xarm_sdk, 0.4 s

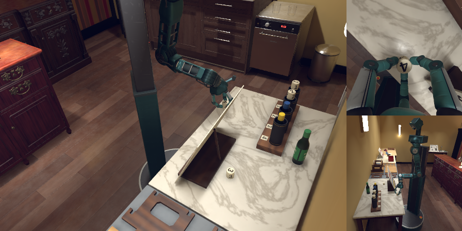R 290 -78 77, 33 -7 -94, -42 -91 -8, 30, tips 0 -23 152, 20 12 152, -20 11 152. Base. Camera -140 -1142 946, 10 76 -64, 98 -19 -7
arm.set_servo_cartesian([289.6, -77.8, 77.1, -175.1, -19.0, -26.2])
arm.set_gripper_position(170)
arm.move_thumb(0.0, -23.4, 152.1)
arm.move_index(20.0, 11.5, 151.8)
arm.move_middle(-19.7, 11.4, 152.3)
base.move(0.0, 0.0, 0.0)

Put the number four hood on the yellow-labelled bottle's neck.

arm.set_servo_cartesian([343.3, -122.6, 149.4, -175.3, -18.3, -34.0])
arm.set_gripper_position(82)
arm.move_thumb(0.0, -17.4, 149.5)
arm.move_index(13.2, 7.6, 149.1)
arm.move_middle(-12.0, 6.5, 148.6)
base.move(-0.1, 0.0, 0.0)
